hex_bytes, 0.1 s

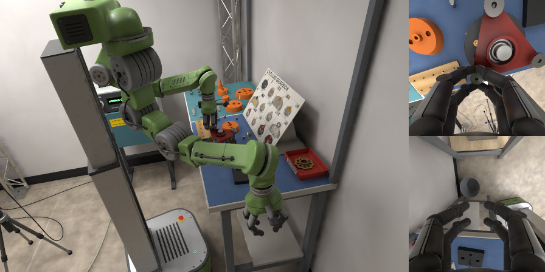R 110 628 454, 10 99 2, -98 10 -15, 25, tips 18 -20 146, 18 21 147, -18 21 147, -18 -20 147. L -35 643 1032, 0 100 0, -20 0 -98, 0, tips 19 4 146, 18 -8 147, -18 -4 146, -18 7 148. Base. Camera 759, -6 56 83, 99 11 0

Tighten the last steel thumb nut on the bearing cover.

800800800800800800CD68008008008008008008008008008008008008057FD7FA8017FE7ADFFF7FB86F80F800793814800783816800880814800800800
